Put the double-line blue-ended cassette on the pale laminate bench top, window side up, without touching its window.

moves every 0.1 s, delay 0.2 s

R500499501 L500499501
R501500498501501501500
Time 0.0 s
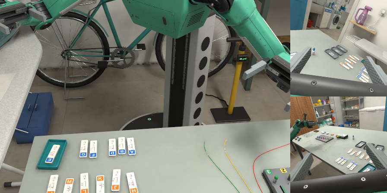C535 R418587464577507437437498422110e387624580 L569600398420507440440480578110e629647507

R503500494503503501500
R506501488506505502500
R509504481509507504500
R511507476512510505500
R512510474513511505500
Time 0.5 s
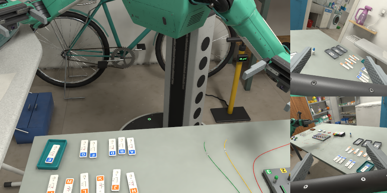C535 R420589457571517432431504428110e385620578 L569600398420507440440480578110e629647507

R511512475513511506500
R511514476513511506500
R511516476513512506500
R510517477513512506486
R509518479514511505500
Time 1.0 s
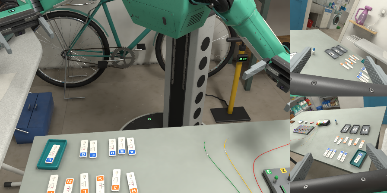C535 R426596444556539426418511444110e381608569 L569600398420507440440480578110e629647507

R509520480514511505480
R509522480514511506500
R509522481513511506486
R508522483513511506500
R508523484513511506486
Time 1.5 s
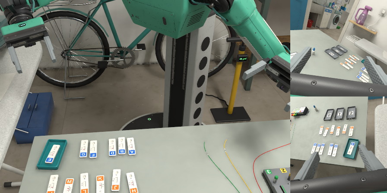C535 R431607432536562430407514465067e382599555 L569600398420507440440480578110e629647507

R507524484513512505500
R507524485514512505485
R506524486514511506500
R506525487513511506486
R505526488513511506500
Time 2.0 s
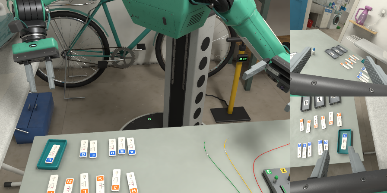C535 R435622422514582445401510490028e388593537 L569600398420507440440480578110e629647507

R505525489513511506500
R505528487512510505500
R505532486511509504500
R504533486507507503500
R503530487503503502500
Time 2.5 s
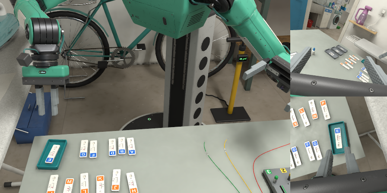C535 R438637415499592462400502508024e401592521 L569600398420507440440480578110e629647507

R501523491
R500516494
R500509497
hold
hold
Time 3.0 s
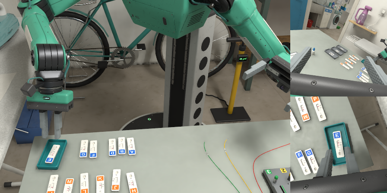C535 R439649410496594465401500511024e407596516 L569600398420507440440480578110e629647507

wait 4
R500498502
hold
hold
R500500502
R500506502
R499512502
R499516502
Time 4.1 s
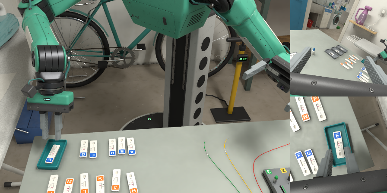C535 R438649410496593465401500511024e407597517 L569600398420507440440480578110e629647507

R500516502
R500514502
R500511501
R500508501
R500505501
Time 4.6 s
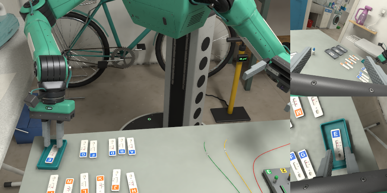C535 R438657411496593465401500511024e408601517 L569600398420507440440480578110e629647507

hold
hold
hold
R500499502500500501491
hold
R500499501500500500500
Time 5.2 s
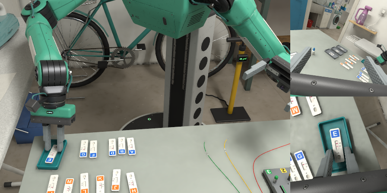C535 R438659411496593465401500511024e408601517 L569600398420507440440480578110e629647507

hold
R500496501500500500496
R500491502
R502485502
R506479502
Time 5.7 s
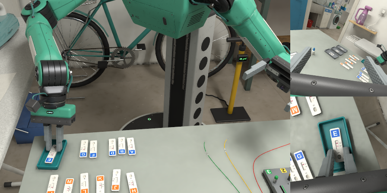C535 R438659411496594465401500511019e408601517 L569600398420507440440480578110e629647507

R511479502
R516485503
R515492502
R508496502
hold
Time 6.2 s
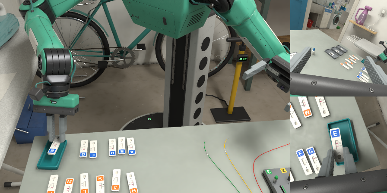C535 R444650411496593465401500511019e408597515 L569600398420507440440480578110e629647507

hold
hold
R508498502500499500500
R518497503500498500500
R532496504500496500500
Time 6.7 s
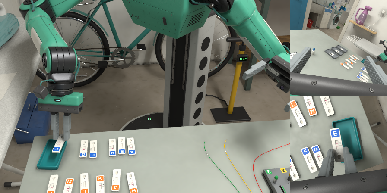C535 R445650412496594465401500511019e408597515 L569600398420507440440480578110e629647507

R542496505500495499500
R549496506500495499500
R552497507500494500500
R554498507500494500500
R553499507500494500500
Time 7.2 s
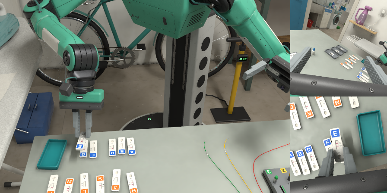C535 R465648414499594465400500503019e415597510 L569600398420507440440480578110e629647507

R554501507500494499500
R553504507500494499500
R550507506499495500500
R547511506499497500500
R536515505
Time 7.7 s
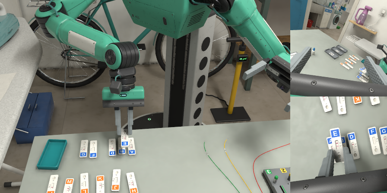C535 R494649417504594465400501492019e429599502 L569600398420507440440480578110e629647507

R526518504500499500500
R514517503
R506514502
R501509501
R500506501
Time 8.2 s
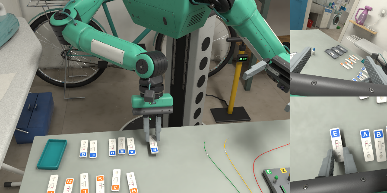C535 R508659418504593465401500489019e437604500 L569600398420507440440480578110e630647507

hold
hold
hold
R500500502500500500510
R500499502500500500511
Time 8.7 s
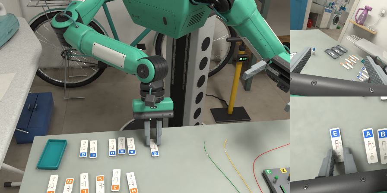C535 R508660418504593465401500489019e437604500 L569600398420507440440480578110e629647507

hold
R501498501
R501493501
R500486502500500500515
R500476504
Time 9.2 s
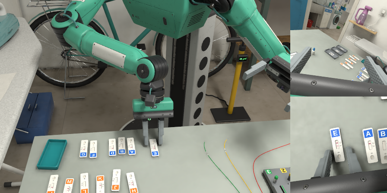C535 R508659418504593465401500489030e437604500 L569600398420507440440480578110e630647507

R499468506500500500525
R499459508
R499454511
R499453514
R499458515
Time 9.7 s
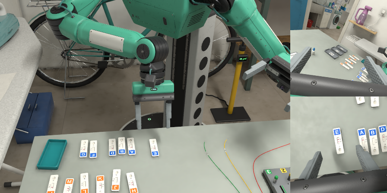C535 R508641421504593465401500489070e433596499 L569600398420507440440480578110e630647507

R499467512
R499477509
R500488505
hold
hold
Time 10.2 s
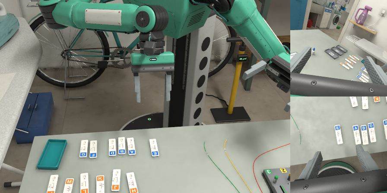C535 R507626426504593465401500489070e430588499 L569600398420507440440480578110e629647507

hold
hold
hold
hold
hold
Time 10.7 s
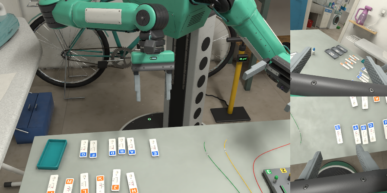C535 R507626426504593465401500489070e430588499 L569600398420507440440480578110e630647507

hold
hold
hold
hold
hold
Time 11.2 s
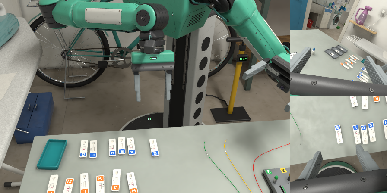C535 R507626426504594465401500489070e430588499 L569600398420507440440480578110e630647507

done
